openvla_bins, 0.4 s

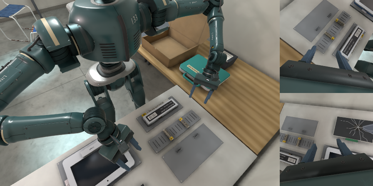R -27 229 505, 49 73 49, -50 69 -53, 66. L 299 27 727, -27 89 36, -88 -38 29, 66. Base. Camera 722, 1 -60 -80

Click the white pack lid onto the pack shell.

done
